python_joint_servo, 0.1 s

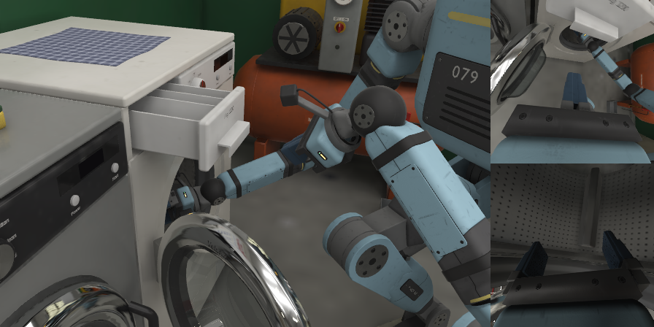R joints -2 28 -2 79 8 4 -101, 610 -528 432, 99 -4 -16, -16 -52 -84, 94. L joints 46 9 -54 116 -134 78 34, 477 -106 781, 27 -72 -64, -75 -57 33, 0. Torso joints 23. Camera 872 441 1112, -43 -77 -47, -88 46 4
right.servo_j([-0.039, 0.495, -0.032, 1.371, 0.144, 0.070, -1.768])
right.gripper.move(0.094)
left.servo_j([0.803, 0.159, -0.934, 2.030, -2.338, 1.357, 0.587])
left.gripper.move(0.000)
torso.move(0.023)

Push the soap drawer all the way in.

right.servo_j([-0.176, 0.468, 0.038, 1.514, 0.091, 0.140, -1.810])
left.servo_j([0.913, 0.018, -1.000, 1.922, -2.384, 1.515, 0.700])
